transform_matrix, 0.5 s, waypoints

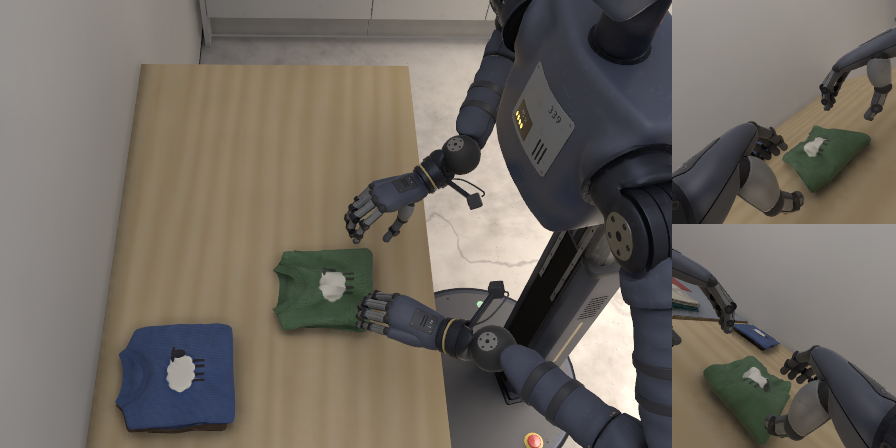R 307 -98 105, 46 22 -86, 87 9 49, 60, tips 15 9 124, 21 84 125, 4 85 125, -13 85 122, -28 87 109. L 330 66 107, 30 -42 -86, -72 50 -49, 60, tips 15 -9 124, 21 -84 125, 4 -84 125, -13 -84 121, -27 -87 109. Base. Camera 609 610 1327, -17 -52 -84, -97 24 4
right matrix: -0.183 0.870 0.458 0.307 0.971 0.087 0.223 -0.098 0.155 0.486 -0.860 0.105; gripper: 0.060; thumb: 0.015 0.009 0.124; index: 0.021 0.084 0.125; middle: 0.004 0.085 0.125; ring: -0.013 0.085 0.122; little: -0.028 0.087 0.109
left matrix: -0.631 -0.716 0.300 0.330 -0.762 0.497 -0.416 0.066 0.149 -0.491 -0.858 0.107; gripper: 0.060; thumb: 0.015 -0.009 0.124; index: 0.021 -0.084 0.125; middle: 0.004 -0.084 0.125; ring: -0.013 -0.084 0.121; little: -0.027 -0.087 0.109
base: 0.000 0.000 0.000

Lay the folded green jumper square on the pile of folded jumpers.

right matrix: -0.098 0.796 0.597 0.303 0.989 0.009 0.149 -0.083 0.113 0.605 -0.788 0.054; little: -0.028 0.088 0.109
left matrix: -0.559 -0.695 0.452 0.330 -0.821 0.386 -0.422 0.010 0.118 -0.607 -0.786 0.055; ring: -0.012 -0.084 0.121
